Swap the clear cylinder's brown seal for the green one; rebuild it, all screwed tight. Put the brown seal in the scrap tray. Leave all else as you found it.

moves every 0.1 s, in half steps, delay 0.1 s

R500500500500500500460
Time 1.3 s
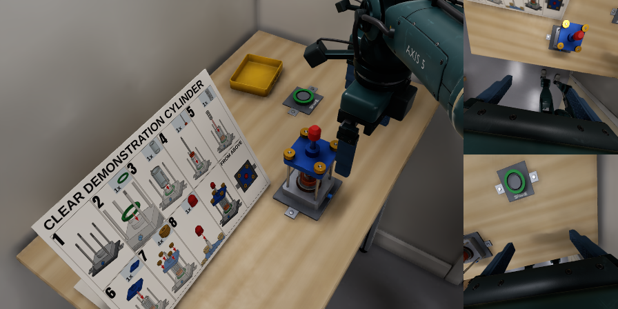C549 R566667452500600501562499579110e635639440 L541620356501600500562499579110e552551283

R493482489500498500460e497486513
R484456471500494500460e491462529
R471428446500490500460e478436535
R459406416498490501460e456414522
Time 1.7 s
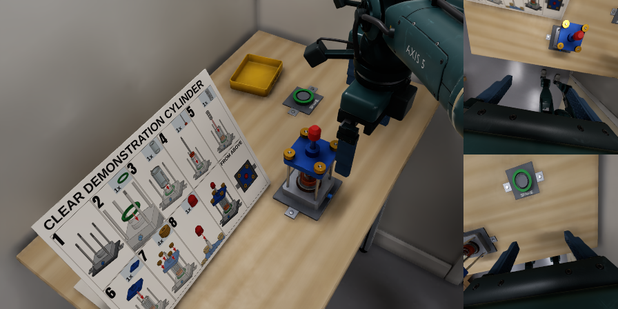C549 R562658445500600501558499581082e632631445 L541620356501600500562499579110e552551283

R448394398498490501460e440402499
R444392389500490500460e429396473
R447416394500490500460e438406460
R456454410498490501460e455424462
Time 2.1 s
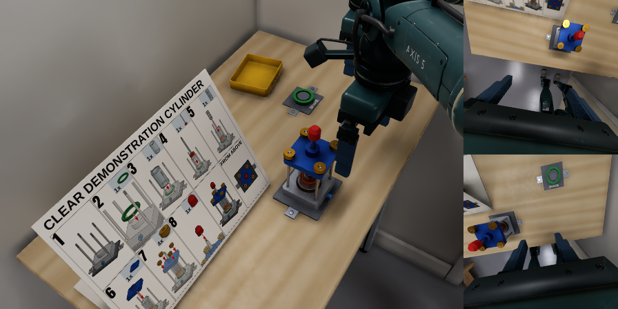C549 R552638425500600501553499585051e621614443 L541620356501600500562499579110e552551283

R470482440498490501466e474450474
R484494469498490501500e488474487
R495500489498492501500e498490499
hold
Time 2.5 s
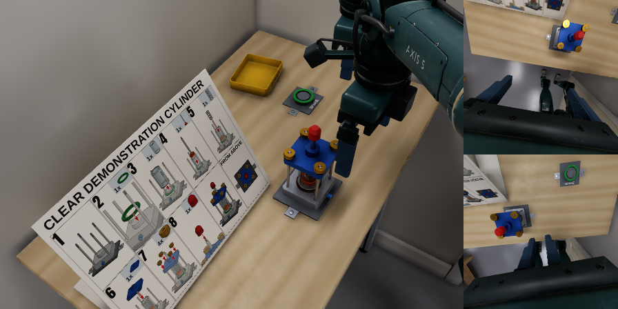C549 R547634413500600500546500589015e614602437 L541620356501600500562499579110e552551283

hold
hold
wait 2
R502500501 B501501500
R505500503 B501503500
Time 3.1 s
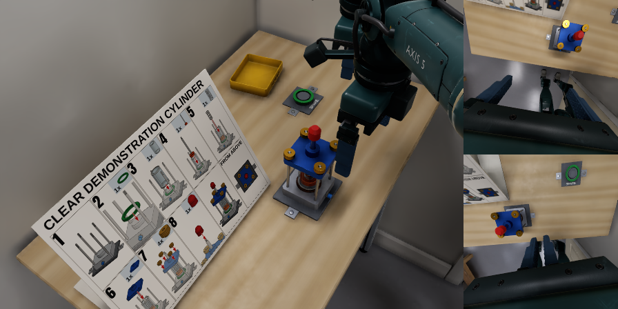C549 R547634413500600500546500589012e614602438 L541620356501600500562499579110e552551283

R505500503 B501503500
R505500503 B501503500
R509500504 B502504500
R510500506 B503505499
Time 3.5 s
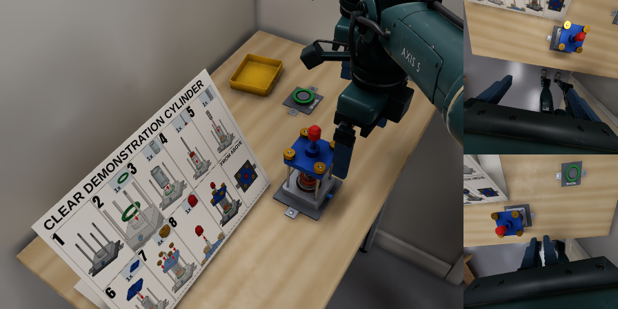C549 R547634413500600500546500589012e614602438 L540620355501600500562499579110e551551283

R509500504 B503506499
R510502506 B502506500
R514500507 B503507500
R516500506 B503507500
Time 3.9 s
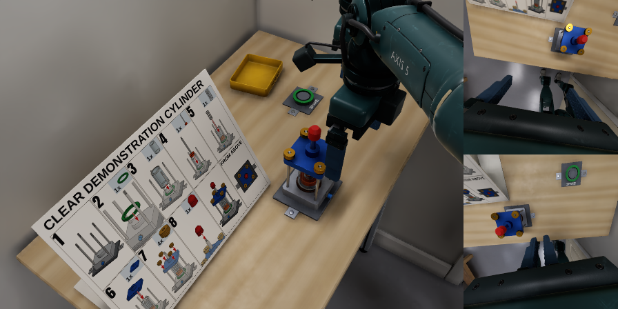C549 R547634413500600500546500589012e613604439 L537620354501600500562499578110e547551281

R515500509 B504508499
R515500509 B504508499
R517500508 B504509500
R519500509 B504510500
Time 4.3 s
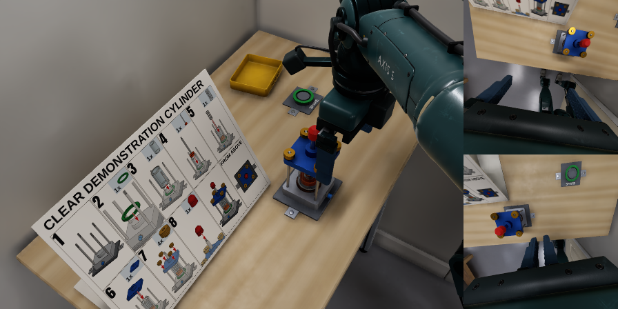C549 R547634414500600500546500589012e612605440 L534620352501600500562499578110e545551280

R519500509 B504510499
R519500509 B505511499
R521500511500498500500 B505511500
R521500511 B505512500
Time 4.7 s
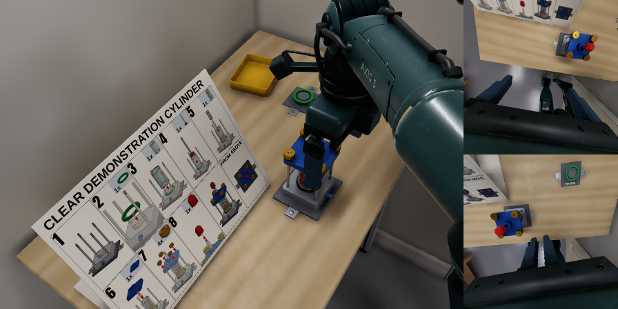C549 R547634414500600500546500589012e611607441 L529620350501600500562499578110e540551278

R523500510 B505512499
R523500510 B506512499
R524502512 B506513499
R524500514e518498520 B506513499
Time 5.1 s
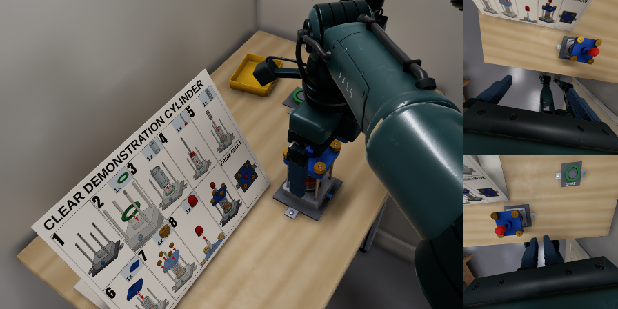C549 R547634413500600500545500589012e609609443 L524620348501600500562499578110e535551275

R526500512e521494524 B506514499
R526500514 B506514500
R526500514 B507514500
R528500513e522500519 B507514499
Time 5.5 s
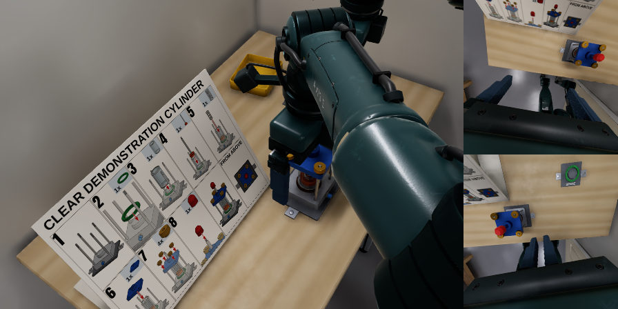C549 R547634413500600500546500589012e608609444 L518620345501600500563499578110e529551272

R529500515e524498521 B507515499
R528500513e524496521 B506515499
R528500511 B506515499
R528500513502498499500 B507515499
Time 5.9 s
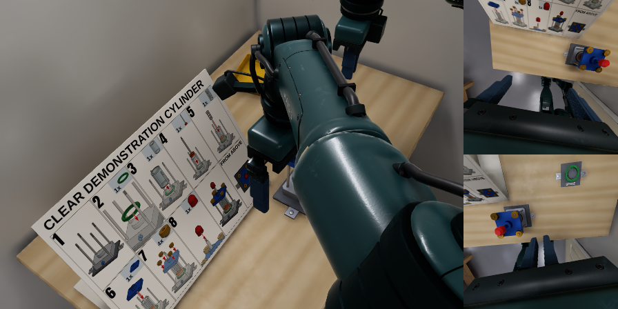C549 R547634413500600500546500589012e608609446 L511620341501600500563499578110e521551269

R529500517 B507516499
R529500515 B507516499
R530500513e527498518 B507516499
R531500515e530496519 B507515499
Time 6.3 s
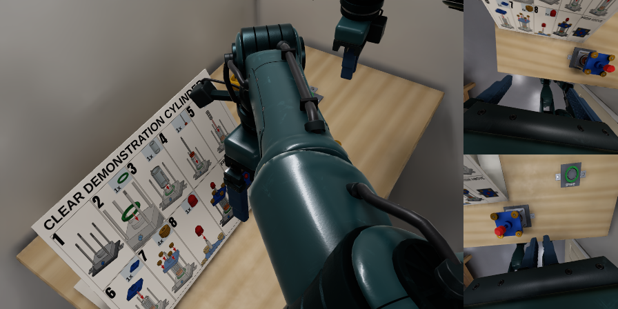C549 R547634413500600500545500589012e607610446 L505620339501600500563499578110e515551266

R529500515e529498517 B507515499
R529500515 B507516499
R529500515 B507516500
R528500513 B507516500
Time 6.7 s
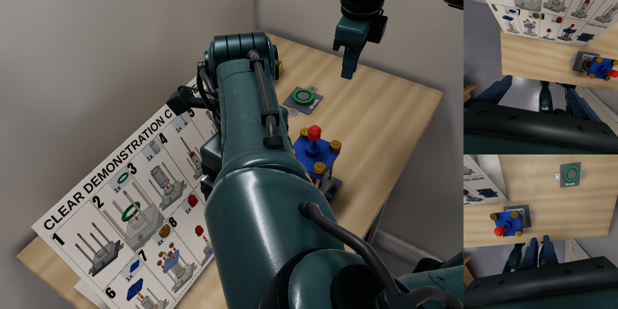C549 R547634413500600500546500589012e607610446 L498620336501600500563499577110e508551263

R530500513 B507515499
R531500515 B507515499
R529500515 B507515499
R526500514 B507515499
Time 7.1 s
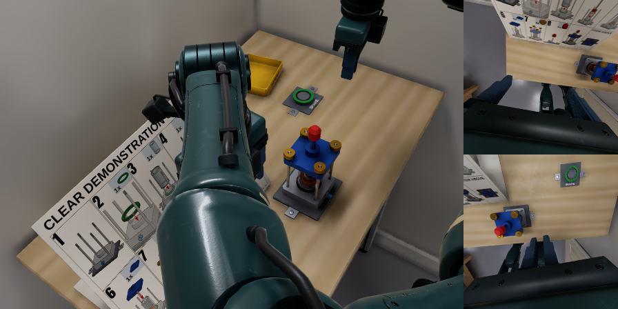C549 R547634413500600500546500589012e607611446 L491620332501600500563499577110e501551260

R526500514500498500500 B507515499
R528502513 B506514499
R528502513 B506514499
R526500512 B506514499
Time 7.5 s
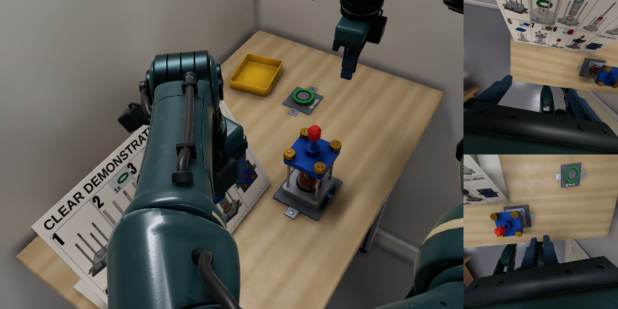C549 R547635413500600500545500589012e607611445 L485620330501600500564499577110e495551257

R524498512 B506513500
R524500512e531494508 B506513500
R526500512 B506513499
R523500510 B505512499
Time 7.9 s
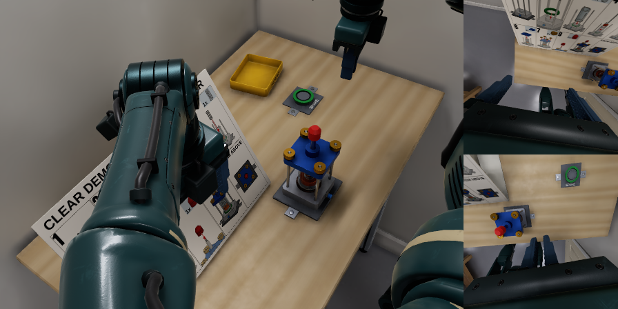C549 R547634413500600500545500589012e608610443 L478620327501600500564499577110e487551254

R521500511 B505512499
R521500511 B505511499
R519500509 B505511500
R519500509 B505510500
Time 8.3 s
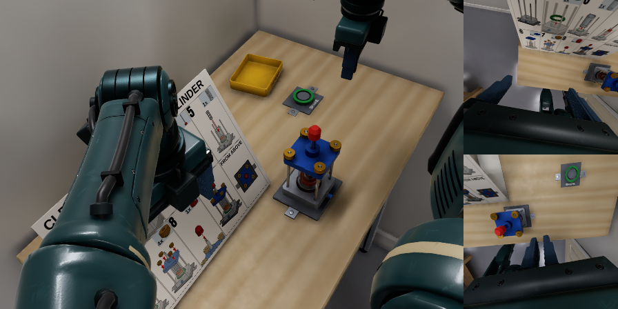C549 R547634413500600500546500589012e609610441 L474620324501600500564499577110e482551251

R519500509 B505510499
R519500509 B504509499
R517500508 B504509500
R514500507 B503508500
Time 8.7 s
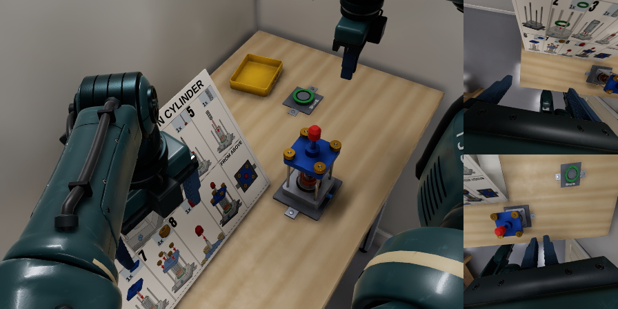C549 R547634413500600500546500589012e610609440 L469620322501600500564499577110e478551250

R514502507 B503508500
R514500507 B503507499
R512500507500498500500 B503506499
R510500506 B503505500
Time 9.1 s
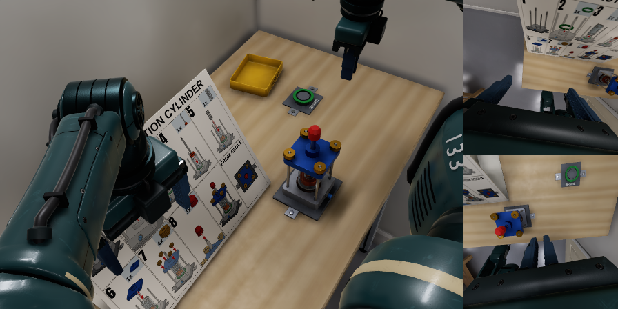C549 R547634413500600500546500589012e611609438 L467620321501600500564499577110e476551248

R509500504 B502505500
R507500504 B502505500
R507500502 B502504500
R507500502 B501503500
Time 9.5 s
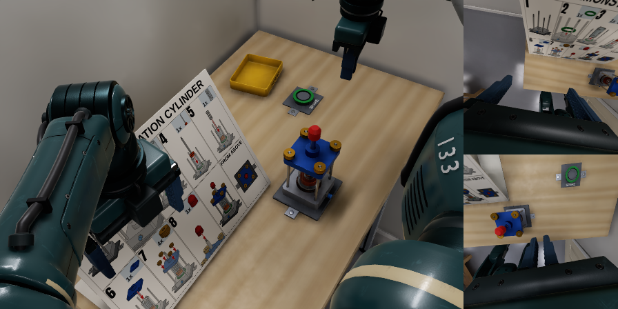C549 R547634413500600500545500589012e611609437 L465620320501600500564499577110e473551247

B501502500
R504500501
B501501500
R501500502
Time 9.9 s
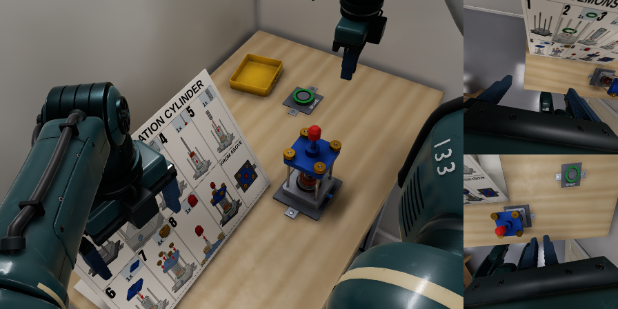C549 R547634413500600500545500589012e612608437 L464620320501600500564499577110e472551247

hold
hold
R485500490e482494503
R463500477e458484505
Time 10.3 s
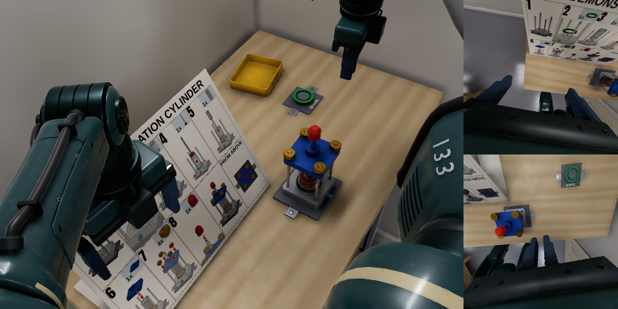C549 R545634412500600500545500589012e610608437 L464620320501600500564499577110e472551247

R435500459e427468505
R414498446e405452502
R411498443e404446496
R422500448e419446490
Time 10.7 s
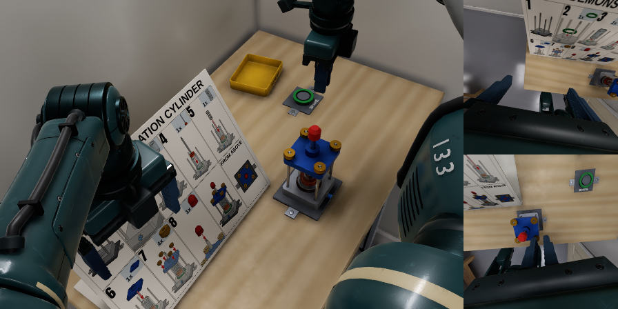C549 R529634402500600500545499589012e591599437 L464620320501600500564499577110e472551247

R448500466e446460489
R475498484e476476494
R492500494e496490499
hold
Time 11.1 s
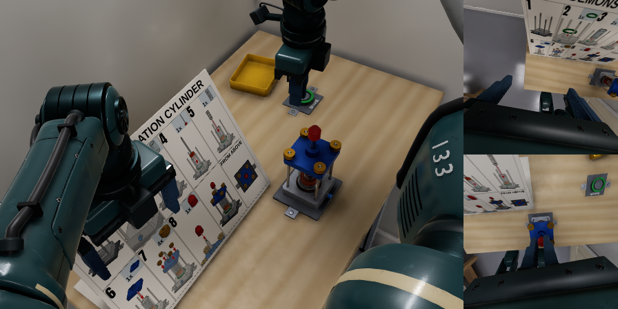C549 R521634397500600500545500589012e584592436 L464620320501600500564499577110e472550247

R500502500
hold
R500500500
R500512500
R502530499
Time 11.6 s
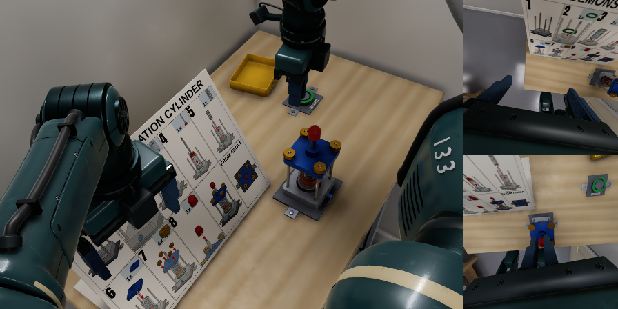C549 R521634397500600500545500589012e584593436 L464620320501600500564499577110e472550247

R511562495
R516592492500502500500
R513600493
R505592497
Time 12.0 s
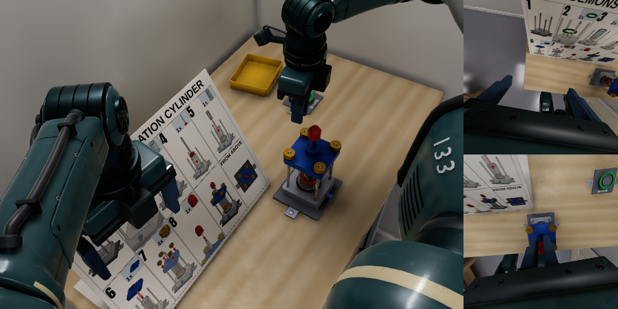C549 R523648396500600500546500589012e586599436 L464620320501600500564499577110e472550247

R500568500
R500544500
R500522500
hold
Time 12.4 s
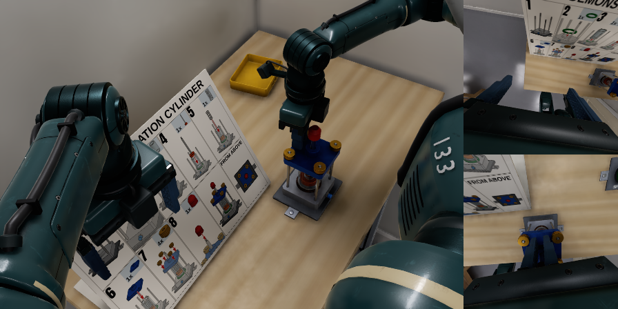C549 R524664395500600500546500589012e588607435 L464620320501600500564499577110e472550247

hold
hold
R500500500500502500524
hold
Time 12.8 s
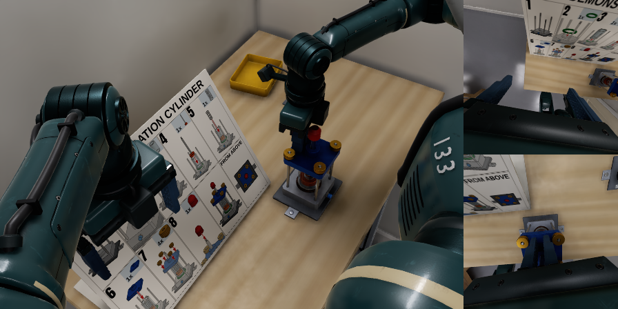C549 R524664395500600500546500589018e588607435 L464620320501600500564499577110e472550247

hold
R498500499498502501500
R489500497498504501500
R480500495498506501500
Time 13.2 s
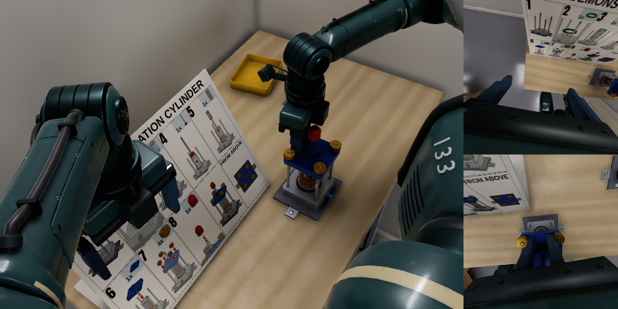C549 R524664395500600500547500588025e587607435 L464620320501600500564499577110e472550247

R473500499498512501500
R468500502501518502500
R466500505501520504500
R466500505502524506500
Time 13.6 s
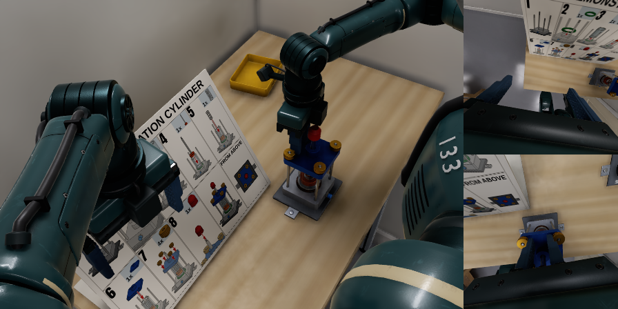C549 R524664395503600499550499586025e586608434 L465620320500600500564499577110e472550247

R466500505502526506500e489498499
R468500504502528508500e489496499
R474500505502528508500
R480500503502526508500
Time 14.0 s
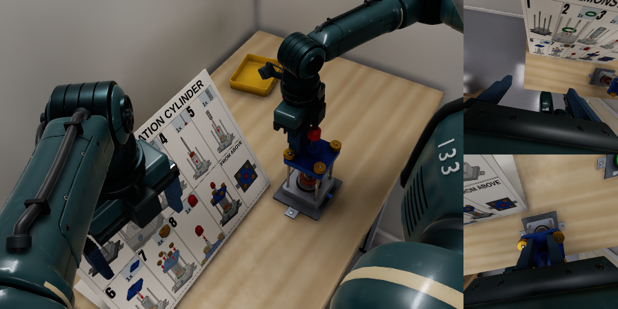C549 R524664395504600499558498581025e585607434 L464620320500600500564499577110e472551247

R482500503502522508500
hold
hold
R486500502500514506490
R492500502500508506500
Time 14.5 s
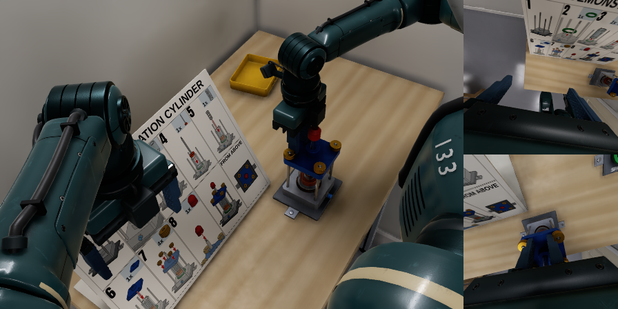C549 R524664395503600500561498579025e586607434 L464620320501600500564499577110e472551247

R498500501500486506500
R510500497499462504500
R508500498501470502500
R502500499
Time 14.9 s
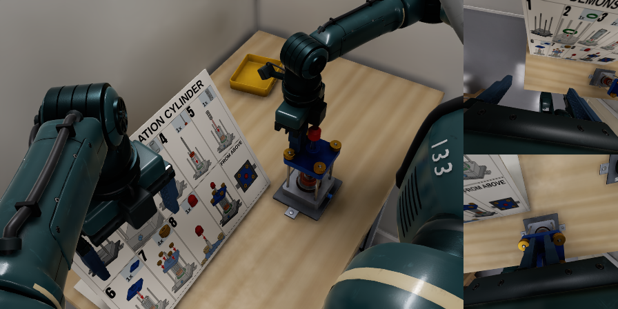C549 R524664395500600499549500587015e587607435 L463620320501600500564499577110e472551247

hold
hold
R502500499500502500521
hold
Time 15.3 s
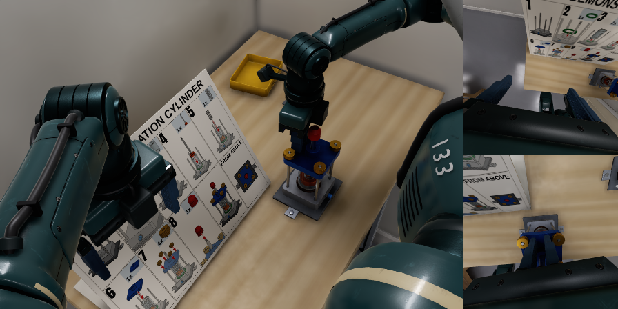C549 R524664395500600500546500589015e588607435 L463620320501600500564499577110e472551247

R500500500500502500500
R498500499
R488500495500506500500
R478500493500508500500
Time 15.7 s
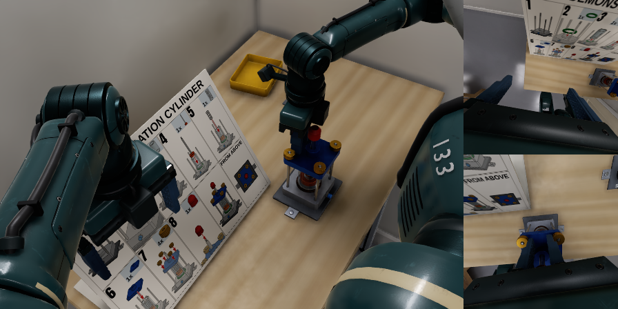C549 R524664395500600500546500589025e587607435 L464620320501600500564499577110e472551247

R468500496500512500500
R461500502501516502500
R460500504501520504500
R460500504502520506500
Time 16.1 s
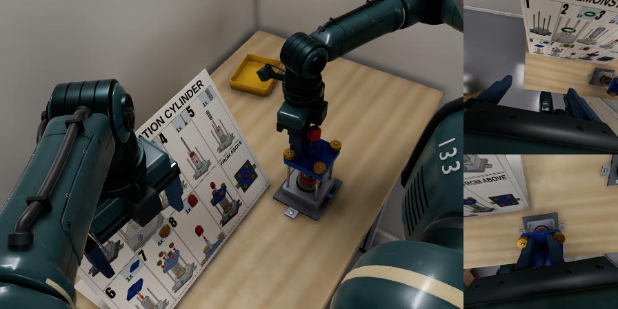C549 R524664395502600499550500586025e586608434 L465620320500600500564500577110e472551247

R461500502502520506500
R463500501503518505500
R473500501504514507500
R482500501502512508500
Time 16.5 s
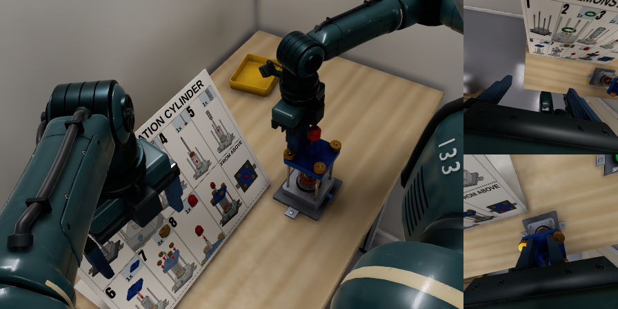C549 R523664396503600498562499579025e585608434 L465620320500600500564500577110e472551247

R484500500502508508500
hold
hold
hold
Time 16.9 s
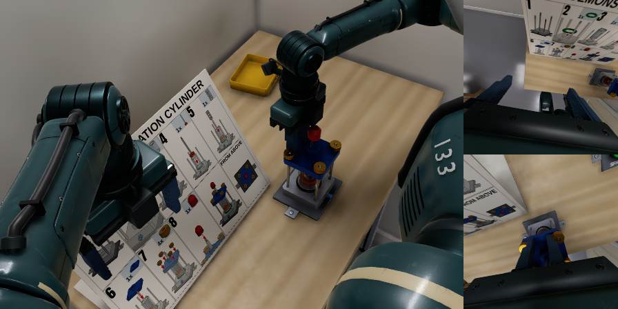C549 R523664396503600499566499575025e586608434 L464620320501600500564499577110e472551247

R490500501502500506493
R496498501502498506500
R498490501
R501482502
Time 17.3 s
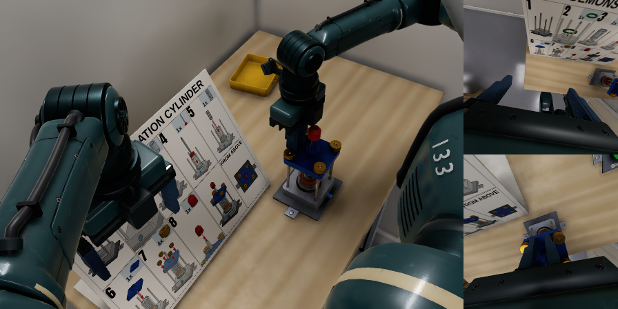C549 R522664396501600499566500575018e586608434 L463620320501600500564499577110e472551247

R501474502e501482504
R500472500
R500484500
R500494500
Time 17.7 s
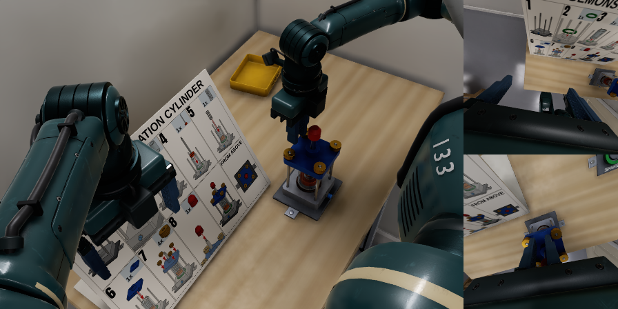C549 R522658396500600499566500575018e587605435 L463620320501600500564499577110e472551247

hold
hold
R492502484500492500516
R484502469500484500500
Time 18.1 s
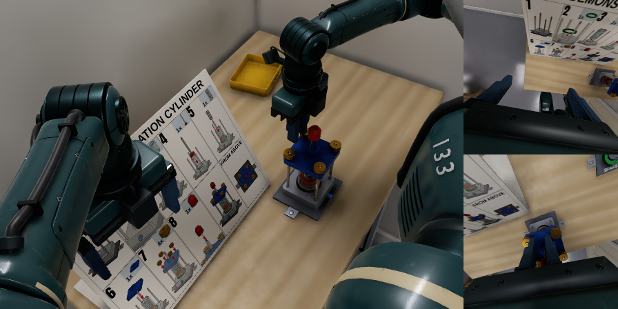C549 R522658396500600499565500576018e587605435 L464620320501600500564499577110e472551247

R481500466502482499500
R484500471500482500500
R492502484500480500500
R498508494500480500500
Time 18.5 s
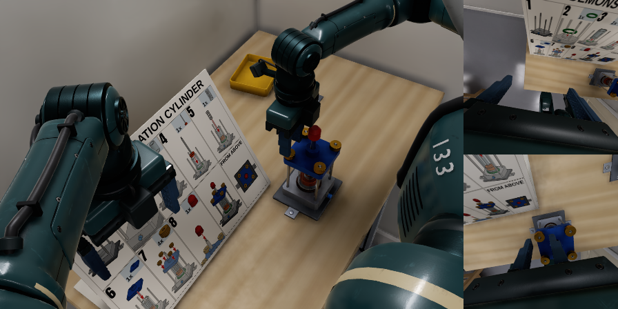C549 R519658389500600499554500584034e580605433 L463620320501600500564499577110e472551247

R500522500500482500500
R501534502500484500500
R500524500500490500500
R500508500
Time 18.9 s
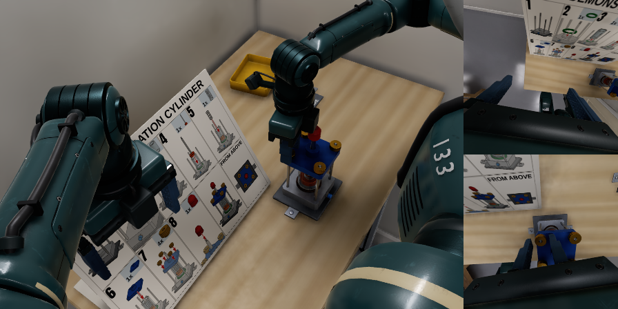C549 R519663389501600500542500591034e580608432 L464620320501600500564499577110e472551247

hold
R500500500
R500500500500492500466
R500500500500450500500
R500500500500408500500e499486502
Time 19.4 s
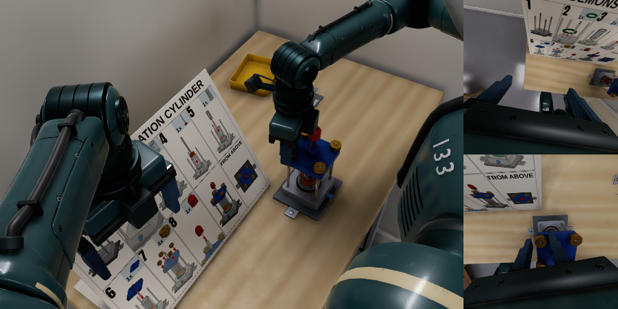C549 R519664389500600500539500592032e580608432 L464620320501600500564499577110e472551247

R500500500500390500500
R500500500500384500500
R500500500500384500500e499484502
R500500500500384500500
